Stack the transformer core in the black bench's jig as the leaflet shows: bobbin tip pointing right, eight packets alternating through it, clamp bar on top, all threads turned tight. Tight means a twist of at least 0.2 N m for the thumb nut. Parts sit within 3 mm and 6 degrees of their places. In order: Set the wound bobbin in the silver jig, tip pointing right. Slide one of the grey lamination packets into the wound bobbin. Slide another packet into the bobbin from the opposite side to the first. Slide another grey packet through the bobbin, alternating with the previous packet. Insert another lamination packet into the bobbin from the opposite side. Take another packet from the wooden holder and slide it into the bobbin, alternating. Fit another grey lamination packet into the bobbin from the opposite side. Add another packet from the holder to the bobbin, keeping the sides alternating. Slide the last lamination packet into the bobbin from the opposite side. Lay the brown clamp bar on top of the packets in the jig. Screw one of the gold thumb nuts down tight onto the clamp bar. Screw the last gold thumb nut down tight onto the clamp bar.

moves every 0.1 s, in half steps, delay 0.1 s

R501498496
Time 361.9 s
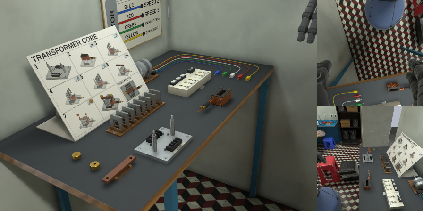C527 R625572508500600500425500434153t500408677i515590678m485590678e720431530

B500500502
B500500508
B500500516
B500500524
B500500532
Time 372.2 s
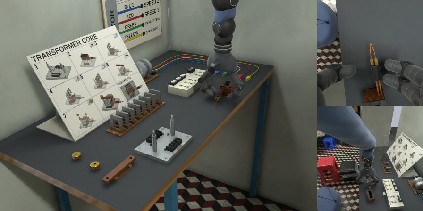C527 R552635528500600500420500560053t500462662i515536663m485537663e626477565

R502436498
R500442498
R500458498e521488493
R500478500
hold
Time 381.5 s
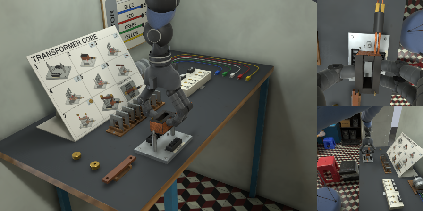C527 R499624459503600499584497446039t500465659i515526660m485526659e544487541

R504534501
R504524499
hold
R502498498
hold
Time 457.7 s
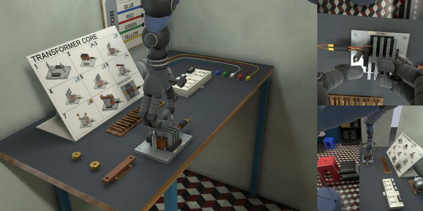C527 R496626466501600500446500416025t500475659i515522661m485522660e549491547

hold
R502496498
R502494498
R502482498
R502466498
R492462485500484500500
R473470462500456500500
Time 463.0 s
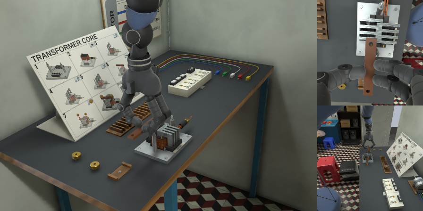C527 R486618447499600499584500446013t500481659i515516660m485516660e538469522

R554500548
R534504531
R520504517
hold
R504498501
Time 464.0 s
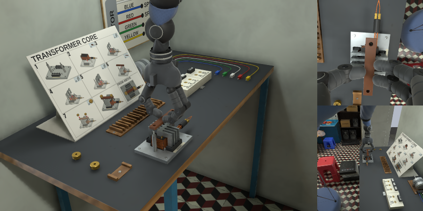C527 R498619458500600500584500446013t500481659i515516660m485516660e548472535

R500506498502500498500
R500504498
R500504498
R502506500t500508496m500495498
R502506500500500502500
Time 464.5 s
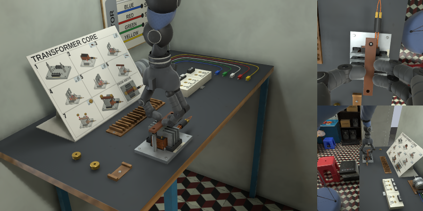C527 R498622458501600501584500446013t500481659i515516660m485516660e545473533

R502508498
R504510499
R502508498
R502504498
hold
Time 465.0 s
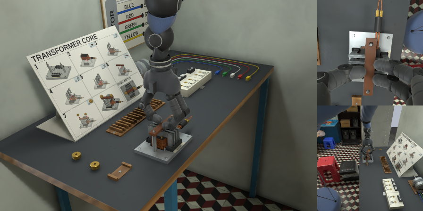C527 R498624458500600501584500446013t500481659i515516660m485516660e544474533

hold
hold
Rt500506497i500494497m500496499
Rt500502499i500498499m500499500
Rt500499500i500501500m500501500
Rt500498500i500502500m500503500
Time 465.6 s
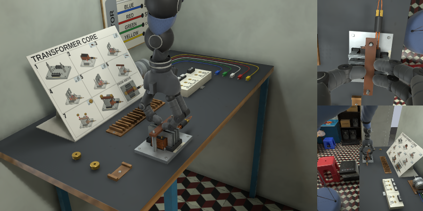C527 R498624458500600501584500446013t500481659i515516660m485516660e544475533

Rt500496500i500504500m500504500
Rt500494500i500508500m500507500
Ri500506500
Rt500498500
hold
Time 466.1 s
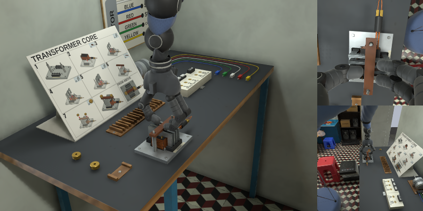C527 R498624458500600501584500446025t500475659i515522660m485522660e544475533

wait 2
R502494498
R502490498
R502476498
R498466498500496500500
R474470484500472500500
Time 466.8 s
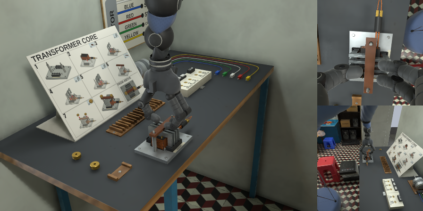C527 R498623458500600501584500446026t500475659i515523660m485523660e545474533

R446484468500446500500
R429496459500432500500
R423498457500426500500
R423496457500422500500
R423496457498422502500
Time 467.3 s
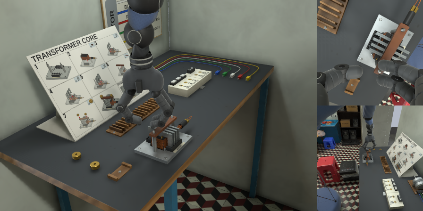C527 R482619449501600501600499497026t500475659i515523660m485523660e534466515

R423496457498424502500
R423498457498424502500e453514449
R421498456498422502500e451532463
R423504461498424502500e452540469
R431520462498432502500e451542465
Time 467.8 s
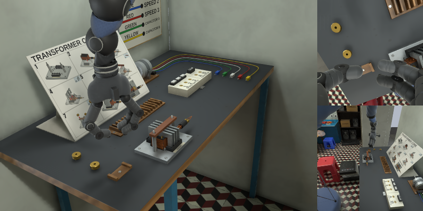C527 R463619439501600501582499557026t500475659i515523660m485523660e524467503

R446538468498444502500e451554473
R467550479499464504500e458554482
R483556490499480504500
R497546495
R502534498
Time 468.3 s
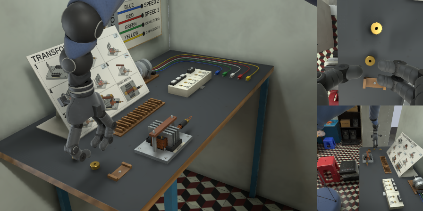C527 R449630432501600501550499586026t500475659i515523660m485523660e513478495

R504516501
hold
hold
hold
R502514498
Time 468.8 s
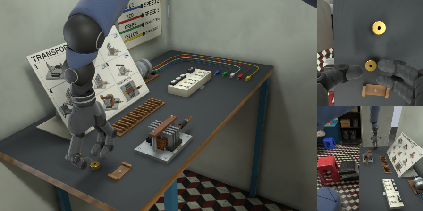C527 R449635432500600500550500587026t500475659i515523660m485523660e511480494

R500532498
R500536498
R502524498
R504512501
hold
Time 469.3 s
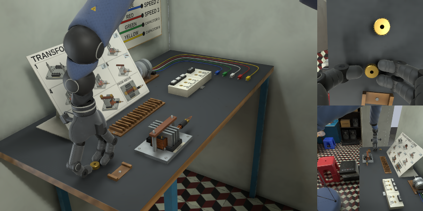C527 R449642432500600500550500587026t500475659i515523660m485523660e509484492

hold
hold
Rt500506500i500496500m500496500
Rt500507500i500495500m500495500
R502496498i500495500m500495500
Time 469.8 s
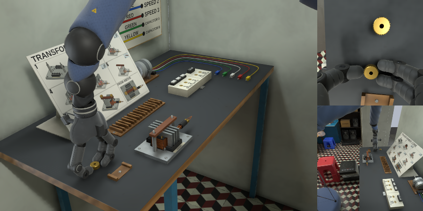C527 R449642432500600500550500587019t500479659i515521660m485521660e508484493

Rt500500499i500495500m500495500
Ri500499499m500499499
Rt500501499i500498499m500499499
Rt500504498i500498498m500499499
Rt500505497i500496498m500497498
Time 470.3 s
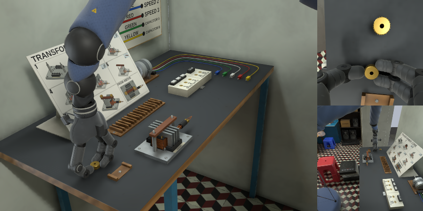C527 R449642432500600500550500587017t500479659i515519660m485518660e508484493

R502492498
R502476498t500504498m500496498
R502456498t500504499i500496499m500496499
R504434501500498500500
R512416504500490498500e528464518
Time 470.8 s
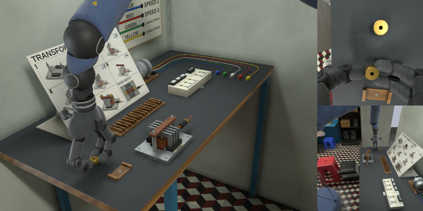C527 R449637432500600500550500587014t500481657i515518660m485517659e510482493

R531412511500470498500i500496498
R552422520500450500500
R569448528500434500500
R578474532500424500500
R582490534502418498500
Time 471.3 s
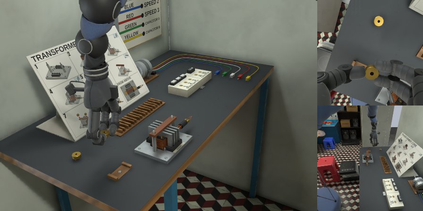C527 R463619438499600499504501600014t500481658i515517660m485517660e525467503

R580496534502418498500
R580496534500418498500
R582496534500418500500
R578496532500422500500e537488536
R573496529500428500500
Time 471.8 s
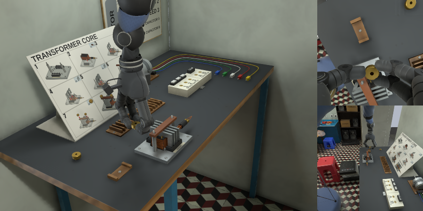C527 R483618447499600500435500576014t500481658i515517660m485517660e536460512

R557496522500444498500
R540496516502460498500
R521498507502480498500
hold
hold
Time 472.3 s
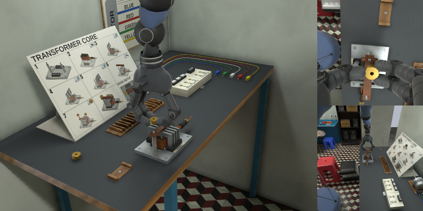C527 R492619451500600500415500553014t500481658i515517660m485517660e541458515

hold
R501502492
R500506484
R499510482
R500510486
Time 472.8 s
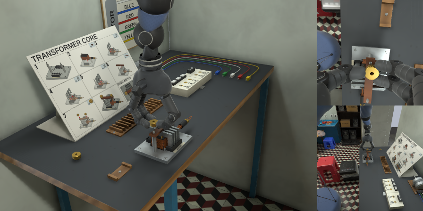C527 R491620448500600500415500553014t500481658i515517660m485517660e538458513

R503508492
R503504496
R502502498
R502502498
R502502498
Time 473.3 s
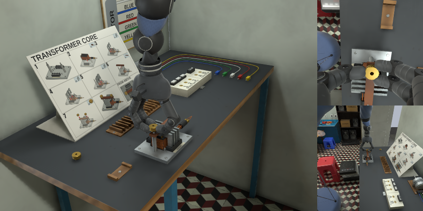C527 R491622448500600500415500553014t500481658i515517660m485517660e537460512

hold
hold
R502496500500522500500t500504499
R502496500500550500500t500503499
R500496498500574500500
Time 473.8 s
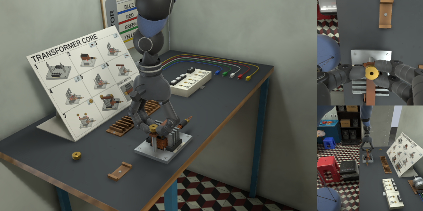C527 R491623448500600500421500562014t500481658i515517660m485517659e536460512

R500496500500590500500t500504498
R500496500500598500500t500505498i500496498
R500496500500600500500i500496498
R500496500500600500500
R500496500502600500500t500506497
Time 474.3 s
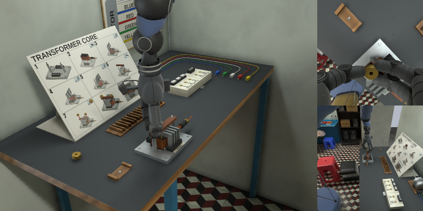C527 R491623447500600499502501600014t500481659i515517659m485516659e536466519

R500496502502600500500
R500496502500600500500
R502496502500600500500
R502494502500600500500
R502494502500600500500
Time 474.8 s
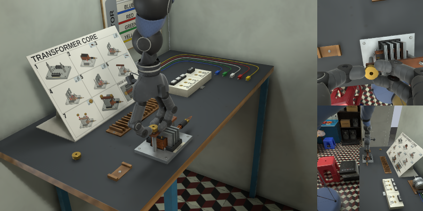C527 R490623447500600500575500566013t500481658i515516659m485516659e536470522

R502494502500598500500
R502494502500598498500
R502494502500600498500
R504494503502600500500
R504494503502600500500m500495498
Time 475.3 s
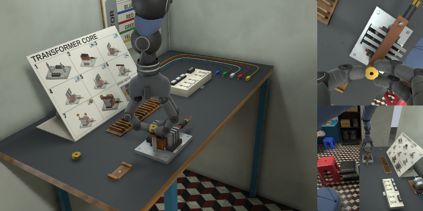C527 R490623448500600500596500473013t500481658i515516659m485517660e536476527

R504494501500600500500
R504496501500600500500
R506494501500600500500
R506494501500598500500
R506494499500600500500
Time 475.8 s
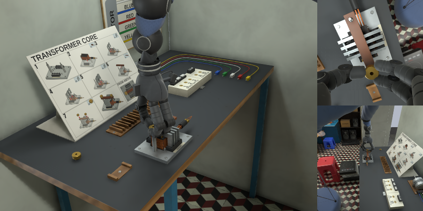C527 R491623448500600500537500407013t500481658i515517659m485517660e536480530

R506494499500598498500
R506494499500600498500
R506494499500600500500
R506494499500598500500
R506494499500598500500
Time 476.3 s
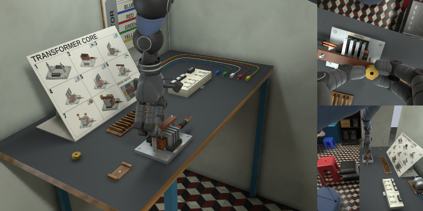C527 R491623448500600500458500409013t500481658i515517660m485517660e536483532

R504494499500600500500
R504494499500600500500e499524510
R502494498500600500500e497540520
R502494498500590500500
R502494500500554500500
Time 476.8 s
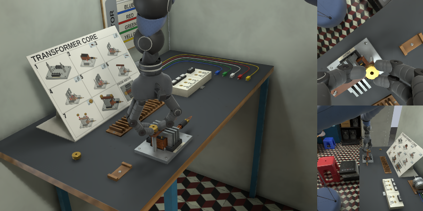C527 R492623448500600500401500484013t500482659i515517660m485517660e536490536

R502494500500520500500
hold
R502494500
R502494500500498500500t500504498i500497499m500496498
R502494500500494500500t500501500i500499500m500499500
R502494500500488500500t500499500i500501500m500501500
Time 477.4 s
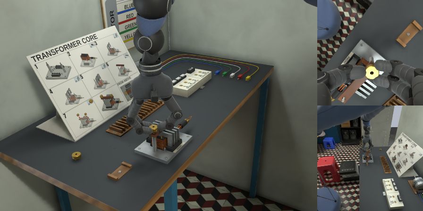C527 R492623448500600500400500493013t500481659i515517660m485517660e535490535

R502494500500472502500t500498500i500502500m500502500e503508507
R502496500500454502500t500497499i500503499m500504499
R502496500500430500500t500497499i500503499e503484492
R502496498500410500500m500503500
R502496498500400500500
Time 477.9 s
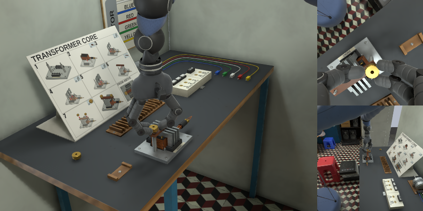C527 R492622448500600500412500453021t500478658i515522660m485520660e536487534

R502496500500400500500
R502498502500402500500
R500496500500400500500
R500496498500402502500
R500496498500400502500
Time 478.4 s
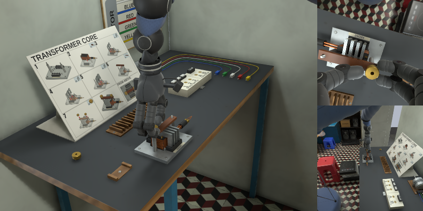C527 R491622449500600500474500403022t500477658i515522660m485522660e536483532

R500496500500400500500
R498496498500400500500
R500498498500402500500
R500498498500400500500
R500496498500400502500
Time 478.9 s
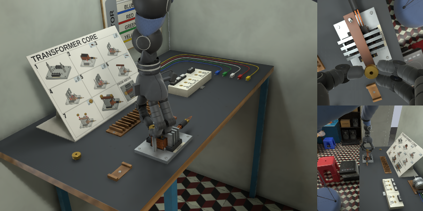C527 R491622448500600500560500420022t500477658i515522660m485522660e536479529

R500496498500400502500
R502498498500402500500
R503496496500402500500
R502496498500400500500
R504496499498400502500
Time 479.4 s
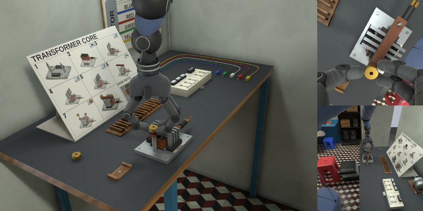C527 R490622448500600500600500499022t500477658i515522660m485522660e536473524

R504498499498400502500
R505498497500402500500
R505498497500402500500
R503496496500402500500
R504496499500400502500
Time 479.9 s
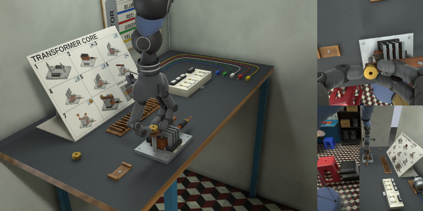C527 R491623448501600500562500578023t500477658i515522660m485522660e536469521

R504496499500400502500
R506496499498400500500
R504496499500402500500
R504498499500402500500
R504498499500400500500
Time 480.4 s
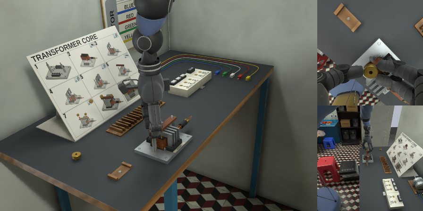C527 R491622448500600500468500595023t500477658i515522660m485522660e537463515

R504498499500400500500
R504496499498414502500
R504496501498448502500
R504496501500482500500
hold
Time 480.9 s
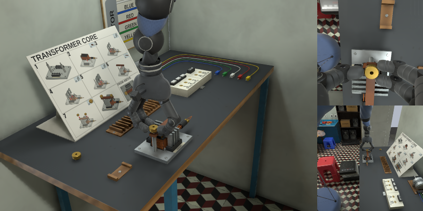C527 R491622448500600500416500553023t500477658i515522660m485522660e537460513

hold
R502498498500504500500t500506500i500496500m500495500
R502498498500512500500
R500498498500526500500i500496500m500495500
R500496498500542502500t500499500i500499500m500499500
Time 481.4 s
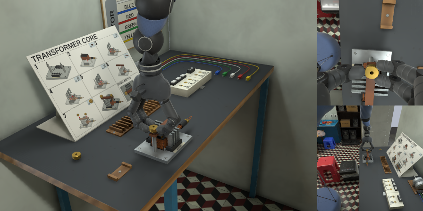C527 R491622448501600500418500558016t500481659i515519660m485518660e537460512

R500496500500568500500t500501499m500498499
R500498500500588500500t500504497i500498499m500497498
R500498500500596500500t500506496i500497498m500495497
R500498498502600500500m500496498
R500496500502600500500t500506497i500497499m500496498
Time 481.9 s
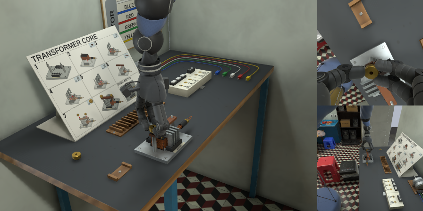C527 R491623447500600500475500597015t500480658i515518659m485517660e536465517

R500496500500598500500
R500496502500600500500
R500496502500602500500
R502496502500600500500
R502496502500600500500
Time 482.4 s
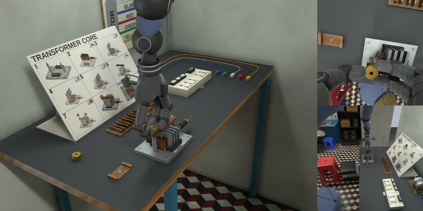C527 R490623447500600500554500584014t500481658i515517659m485517660e536469521

R502496502500600500500
R502496502500600500500
R502496502500598500500
R502496502500600498500
R502496502500600498500
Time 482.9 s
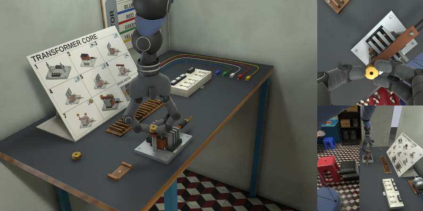C527 R490623448500600500600500500014t500481658i515517659m485517660e536475526

R504496503500600500500
R504496501500600500500
R504496501500600500500
R506496501502600500500
R506496499502598500500
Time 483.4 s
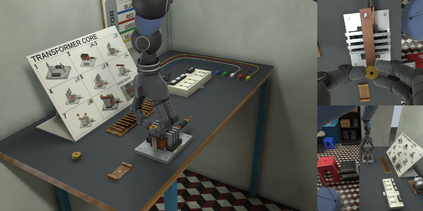C527 R490623448500600500561500421014t500481658i515517659m485517660e536479529

R506496499500600500500
R506496499500600500500
R506496499500598500500
R507496497500598500500
R507496497500600500500
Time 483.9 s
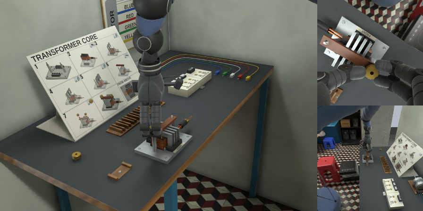C527 R491623449500600500475500403014t500481658i515517659m485517660e536483532

R504496499500600500500e498526514
R505496497500600500500
R503496496500598500500
R503496496500600500500e496534516
R503496496500592500500
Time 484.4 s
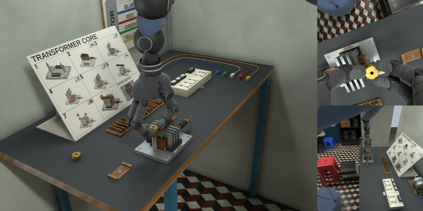C527 R492623448500600500408500460014t500481658i515517659m485517660e536489535

R502496498500556500500
hold
hold
Rt500505498i500497499
R500496500500496500500t500502499i500499499m500498499
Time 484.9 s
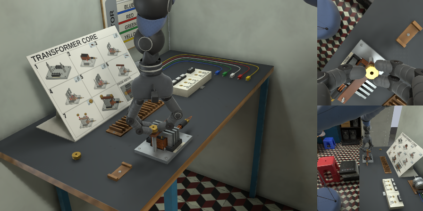C527 R492623448500600500400500493014t500481658i515517659m485517660e535490535

R500496500500490500500t500499500i500501500m500501500
R502496498500474500500t500498500i500502500m500502500
R502496500500456500500t500497500i500503500m500503500
R502496500500434500500i500503500m500503500e503488494
R502496500500412500500
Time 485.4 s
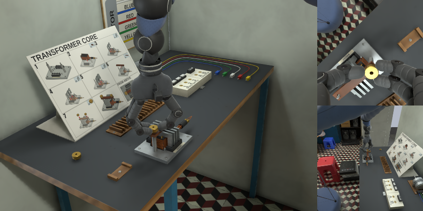C527 R491623448500600500403500475018t500479658i515519659m485519660e535489535

R504496501500402500500i500501500
R502496500500400502500m500501500
R502498502500400502500
R502498500500400500500m500501500
R500496498500400500500i500501500
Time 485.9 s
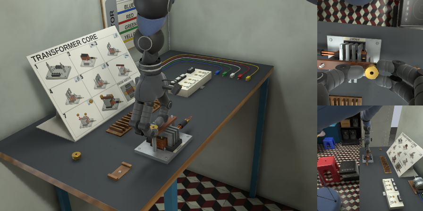C527 R491623449500600500455500411022t500477658i515521659m485521660e536485533

R500496498500400500500
R500496500500400500500
R498496498500400502500
R498496498500402502500
R500498498500402500500t500499500
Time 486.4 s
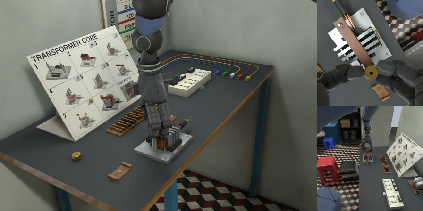C527 R491623448500600500551500414022t500477658i515522660m485522660e536479529

R500496498500400500500
R502496498500400502500
R502496498500400502500
R502498498500402500500
R502498498500400500500
